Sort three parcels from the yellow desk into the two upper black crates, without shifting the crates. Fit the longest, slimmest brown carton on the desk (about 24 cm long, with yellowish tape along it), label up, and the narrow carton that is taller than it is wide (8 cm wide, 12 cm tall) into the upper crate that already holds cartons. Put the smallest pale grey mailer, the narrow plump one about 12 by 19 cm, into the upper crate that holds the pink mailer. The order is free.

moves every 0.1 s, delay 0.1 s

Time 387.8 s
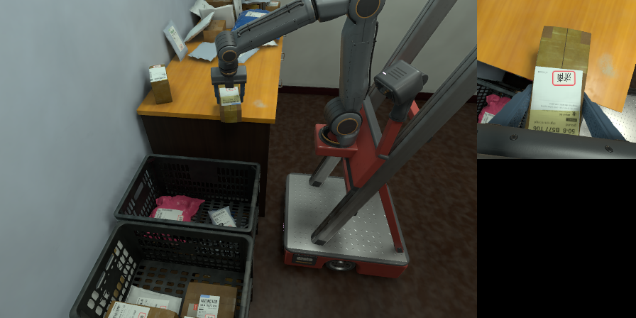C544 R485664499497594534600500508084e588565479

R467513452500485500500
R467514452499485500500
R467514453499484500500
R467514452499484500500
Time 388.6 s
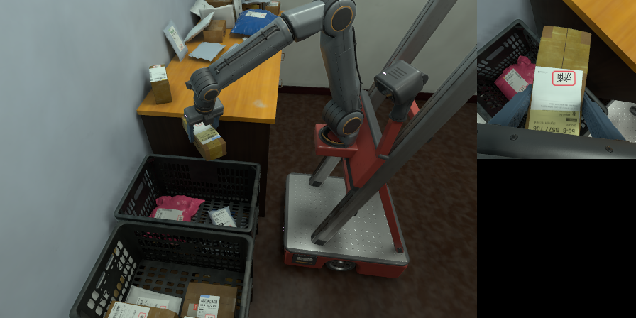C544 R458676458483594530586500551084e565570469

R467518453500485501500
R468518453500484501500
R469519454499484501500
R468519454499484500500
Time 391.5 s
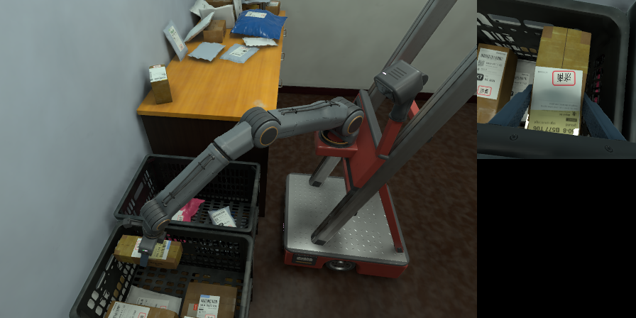C544 R405756380467594505515500599084e510646425

R500554500
R500554500
R500553500
R501550500
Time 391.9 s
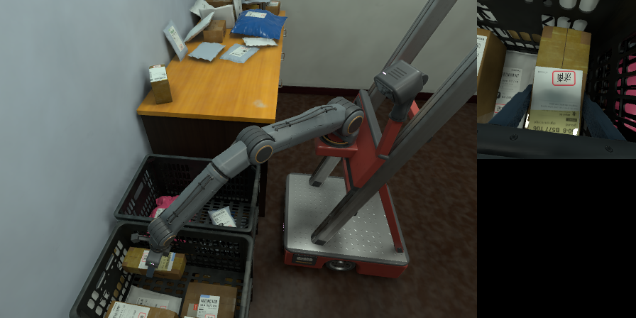C544 R405780380467594505515500599084e507665424

R501540500
R500529500
R500521500
R501518500
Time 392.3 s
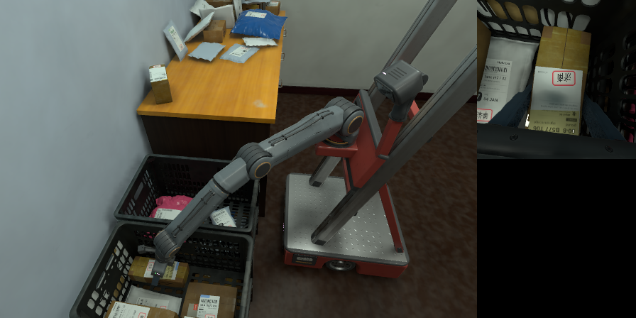C544 R405795380466594505515500599084e507677424

R500510500
hold
R501502500500500500500
hold
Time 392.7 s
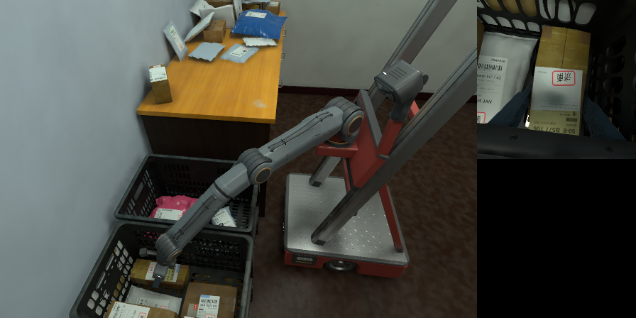C544 R405800380466594505516500599084e508682424

hold
R500503500500500500517
hold
hold
R501503501
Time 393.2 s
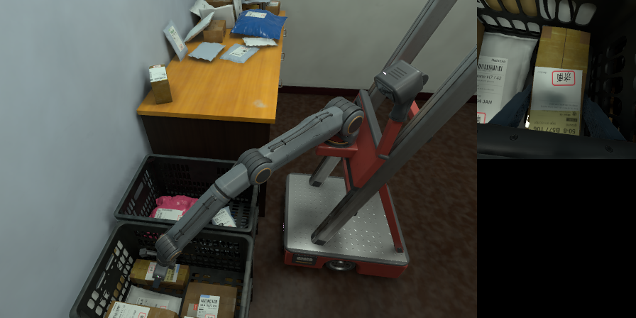C544 R405800380466594506516500599101e508683424

hold
hold
R500498500
R500491500
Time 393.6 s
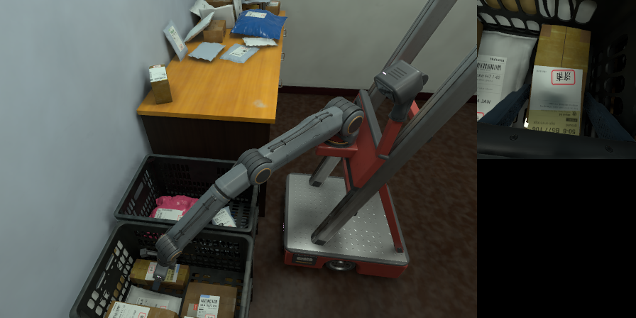C544 R405800380466594505515500599101e508683424

R500481500
R500468500
R500458500
R500450500
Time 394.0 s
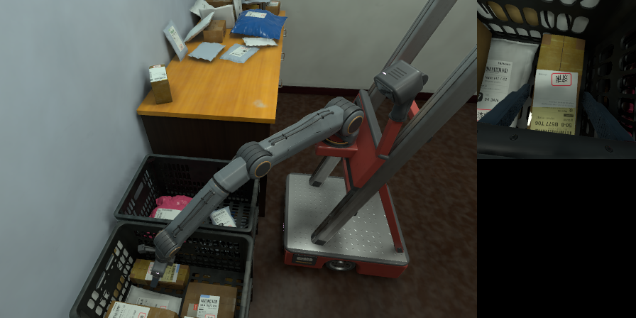C544 R405791380466594505515500599101e507674424

R500446500
R500443500500500499500
R500443500
R500443501
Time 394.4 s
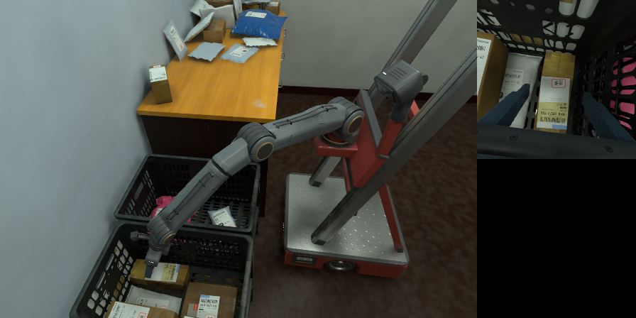C544 R405765380466594505515500599101e509649425

R500443501
R500443503
R500443505
R500444509500502500500
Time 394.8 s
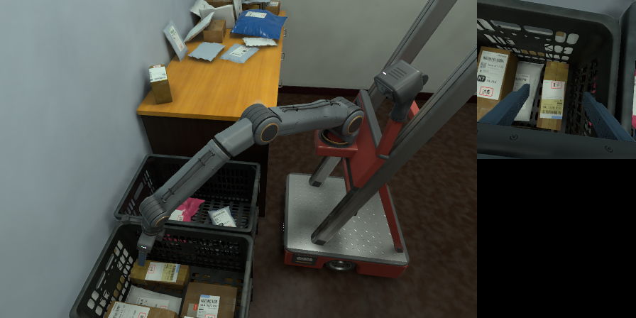C544 R405744381466594505515500599101e512637427

R500445513500504500500
R500447518499506500500
R499448522499509500500
R500449526499510500500
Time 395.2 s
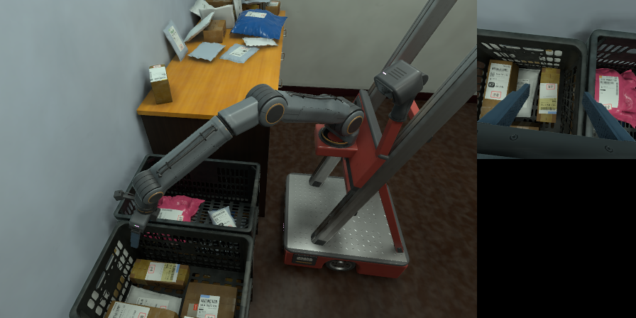C544 R405718388466594507524502597101e517620433

R500452529499510500500
R500453533499510500500
R500456536499510500500
R499458540499510500500
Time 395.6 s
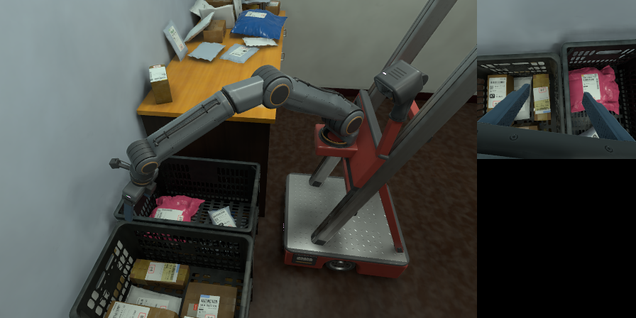C544 R405700400467594509536503593101e519612439

R500461541500511500500
R500464544500511500500
R500465545499510500500
R499467548499510500500
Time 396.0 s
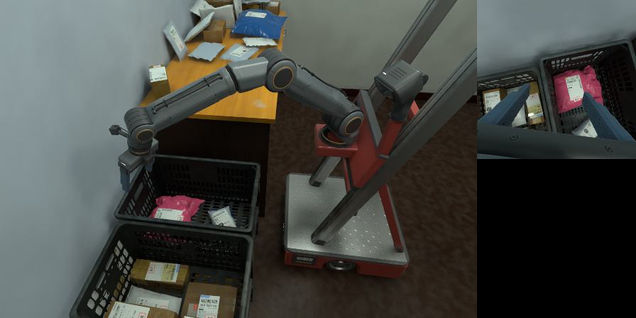C544 R405682420468594513552505586101e524601449

R499469549500510501500
R500471550500510501500
R500472550499510501500
R500475551499511500500
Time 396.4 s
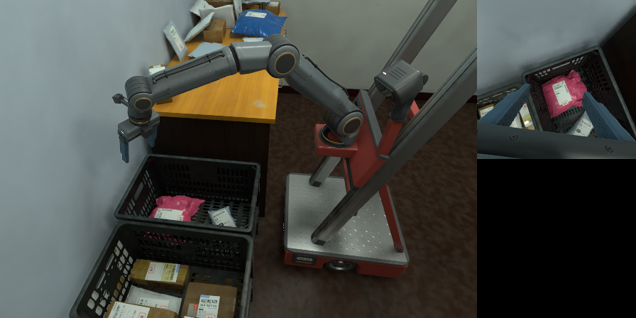C544 R404671438469594516562507578101e526596456

R500476553500511500500
R500478553500510501500
R499478554500510501500
R500481555500510501500
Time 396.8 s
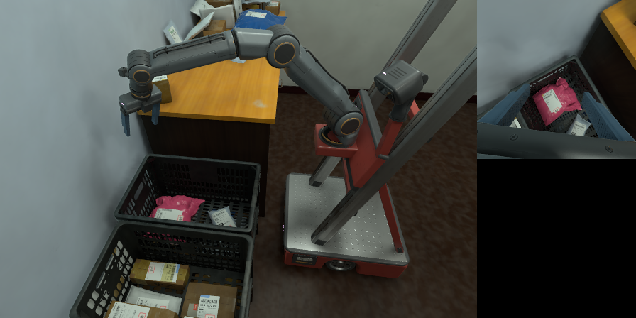C544 R404660464471594520574509566101e528592467

R499482555500510501500
R500483555499510501500
R499485555499510501500
R500485556500511501500
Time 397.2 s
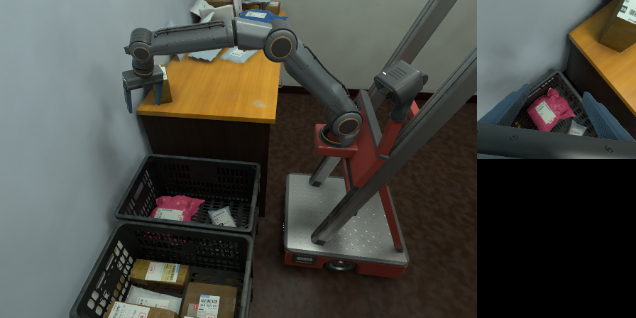C544 R403653487473594522583511555101e527591476

R500487556500511501500
R500489556500510501500
R500490556500510501500
R500491556500510501500
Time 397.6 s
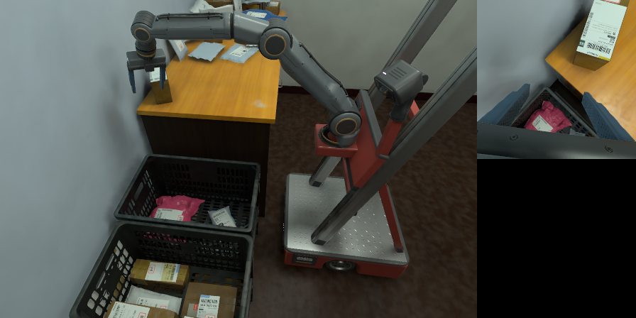C544 R403647511476594526590512541101e524594485

R500492557500510501500
R500494557501510501500
R499495557501509501500
R499498555500506501500
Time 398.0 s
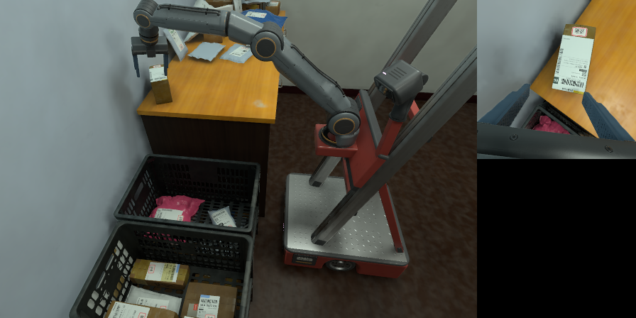C544 R403644535478593529595513528101e519601494

R499501551500503501500
R499503537
R499505522501501500500
R499503509
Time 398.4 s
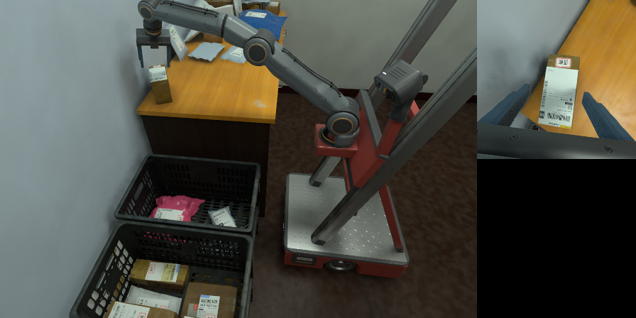C544 R402645550478593529596514525101e515608502

hold
hold
hold
R500513501
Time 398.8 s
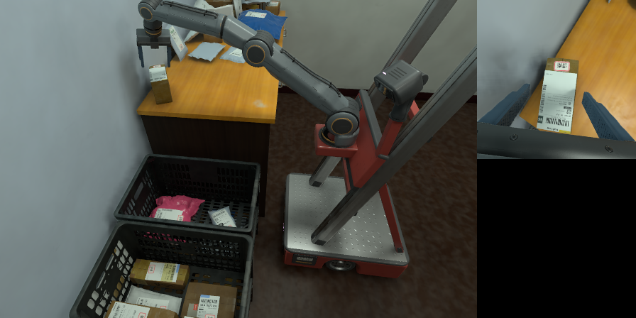C544 R402646552479593530596514525101e514609503

R499526503
R499535505
R497536505
R497532505
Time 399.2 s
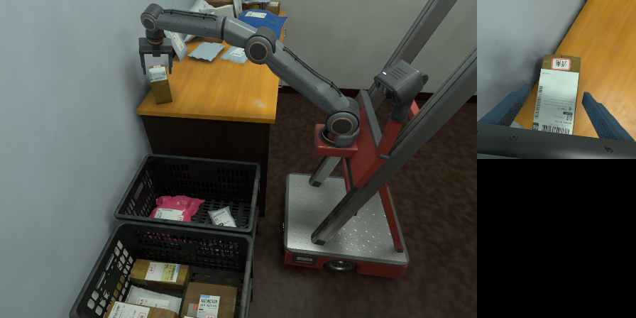C544 R401659553479593530596514525101e517606503

R498524504
R499513502
hold
R500500500
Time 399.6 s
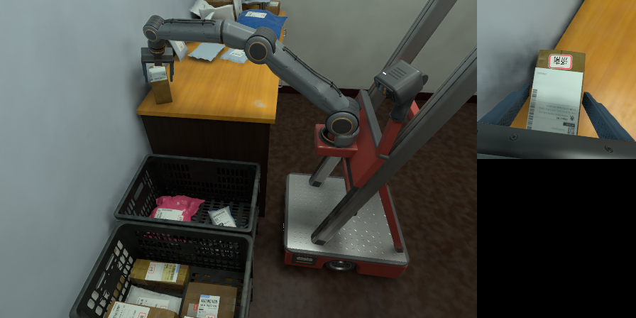C544 R401666554479593530596514525101e516607503

hold
R500500500500500500497
hold
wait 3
R500500500500500500497
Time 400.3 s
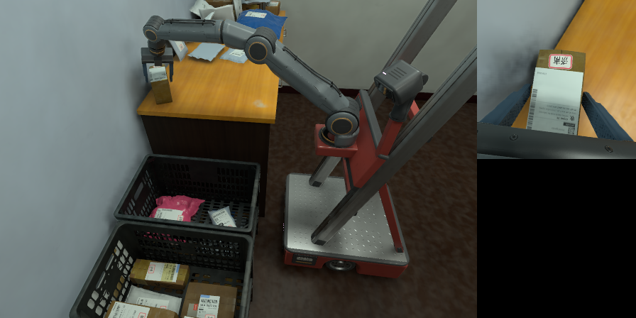C544 R401666554479593530596514525098e516607503

hold
R500500500500500500497
hold
R500500500500500500497
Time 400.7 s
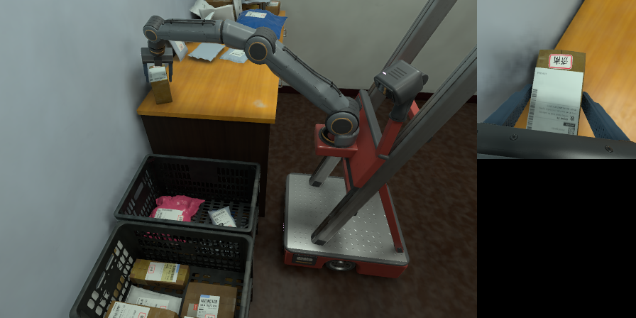C544 R401666554479593530596514525092e516607503

hold
R500499500500500500497
hold
R500500500500500500497
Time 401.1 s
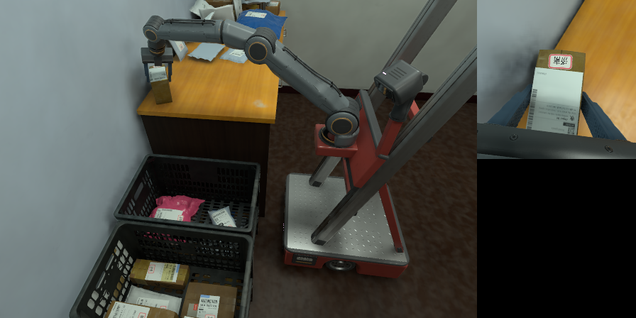C544 R401666554479593530596514525086e516607503

hold
R500500500500500500497
hold
hold
R501500499
